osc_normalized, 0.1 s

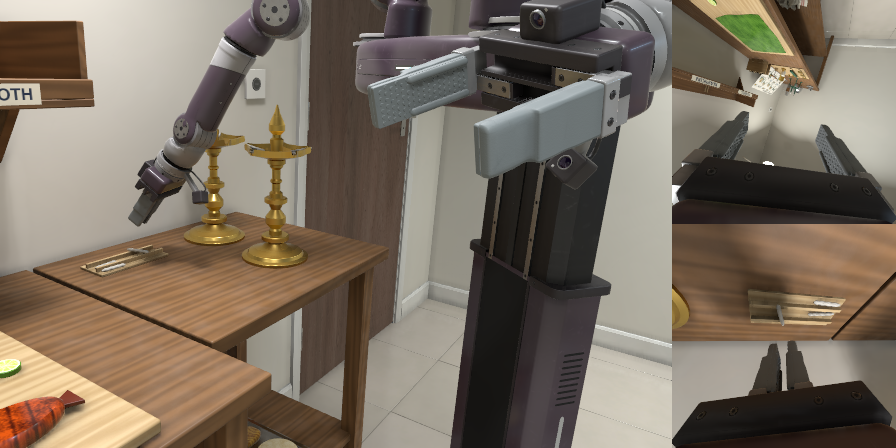R 493 -417 93, 49 -30 -82, 52 85 0, 13. L 294 429 376, 94 13 -31, -18 98 -13, 94. Base. Camera 447 713 403, -31 -91 -28, -95 30 5

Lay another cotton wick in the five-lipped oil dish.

[0.001, 0.000, -0.019, 0.001, -0.009, -0.002, 0.73, 0.000, 0.000, 0.000, 0.000, 0.000, 0.000, -1.00, 0.000, 0.000, 0.000]
